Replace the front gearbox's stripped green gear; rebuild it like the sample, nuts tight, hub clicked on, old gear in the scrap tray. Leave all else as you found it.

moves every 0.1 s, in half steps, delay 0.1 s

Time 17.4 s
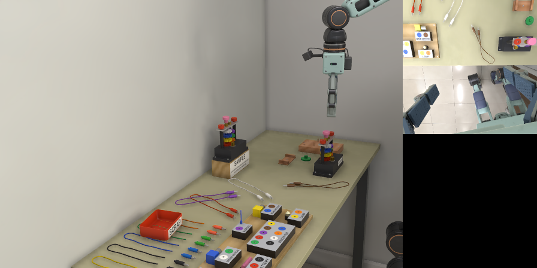C518 R598604606501600500528500596138e679502607

hold
B501501499
B502504498
B505508496
B508513494
B510517492
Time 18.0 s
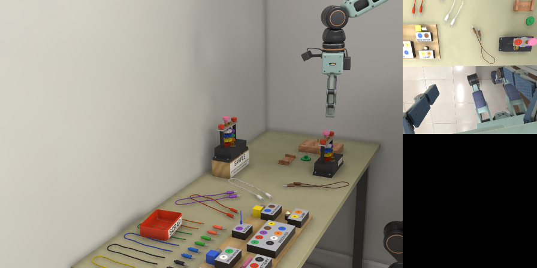C518 R596604606501600500528500596138e678502605

B512520491
B514523489
B517527487
B518529486
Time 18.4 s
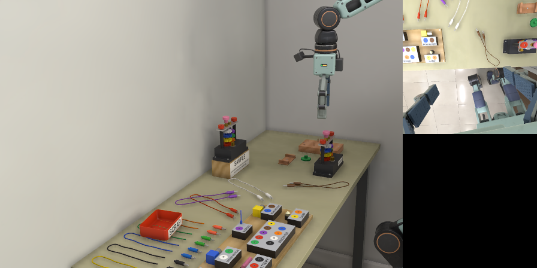C518 R589604602501600500531500595138e671502599

B520532485
B521534484
B522536483
B522536483
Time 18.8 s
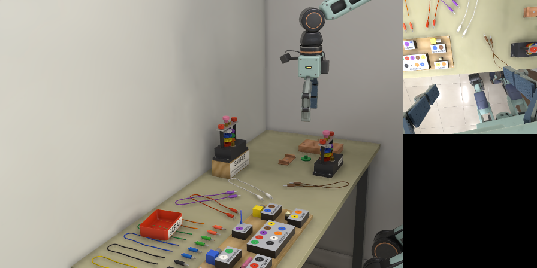C518 R577604597501600500535500594138e658502590

B522536483
B523537482
B523537482
B522536483
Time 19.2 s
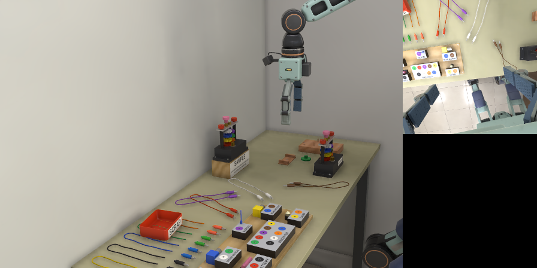C518 R562604591501600500540500591138e643502580

B521535484
B521534484
B520532484
B518529486
